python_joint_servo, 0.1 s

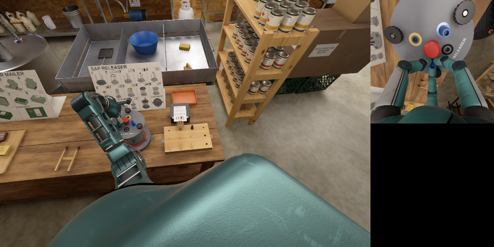R joints 7 37 83 -27 -89 -142, 598 -117 209, 0 0 -100, -61 79 0, 6, tips 0 -11 151, 10 6 152, -10 6 151. Torso joints 759. Base. Head -46 57. Camera 81 -50 840, 37 -39 -84, -72 -69 0
arm.servo_j([0.126, 0.642, 1.448, -0.478, -1.558, -2.480])
arm.gripper.move(0.006)
arm.move_thumb(0.000, -0.011, 0.151)
arm.move_index(0.010, 0.006, 0.152)
arm.move_middle(-0.010, 0.006, 0.151)
torso.move(0.759)
base.move(0.000, 0.000, 0.000)
head.move(-0.805, 1.001)

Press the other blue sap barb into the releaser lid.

arm.servo_j([0.127, 0.640, 1.450, -0.478, -1.552, -2.479])
arm.gripper.move(0.022)
arm.move_thumb(0.000, 0.011, 0.137)
arm.move_index(-0.018, -0.010, 0.130)
arm.move_middle(0.017, -0.010, 0.130)
